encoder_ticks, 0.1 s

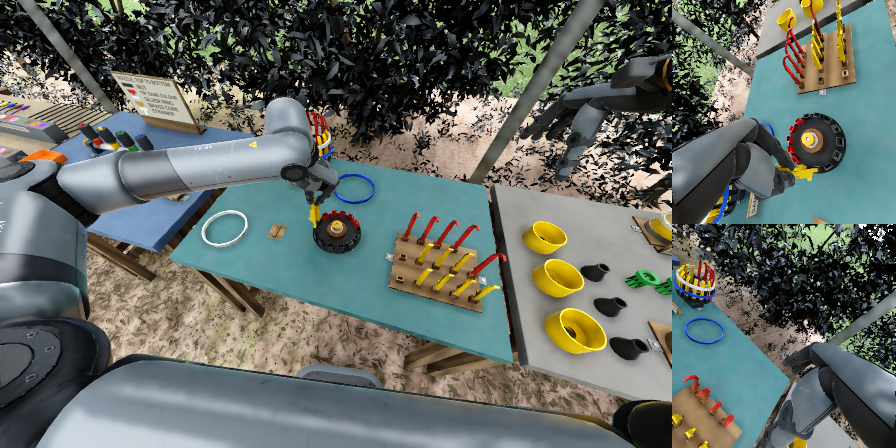R joints 47 115 -31 130 94 -61 44, 510 -327 380, 0 0 -100, 100 0 0, 96, tips 17 -13 122, 29 106 123, 6 107 125, -18 107 121. L joints 62 63 -60 124 70 -75 14, 517 108 199, -1 35 -94, -54 79 30, 0, tips 16 -37 123, 24 -52 125, 6 -44 64, -14 -43 56. Torso joints 679. Base. Camera 124 8 618, 61 7 -79, 11 -99 0
2587,3355,1701,3526,3119,1357,2552,96,17,-13,122,29,106,123,6,107,125,-18,107,121,2755,2769,1362,3461,2842,1197,2203,0,16,-37,123,24,-52,125,6,-44,64,-14,-43,56,679,0,0,2048

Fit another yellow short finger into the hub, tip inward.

2587,3355,1701,3527,3119,1357,2552,96,17,-13,122,29,106,124,6,107,125,-18,107,121,2752,2767,1360,3459,2838,1200,2201,0,19,-45,121,23,-43,121,6,-45,64,-13,-43,56,679,0,0,2048
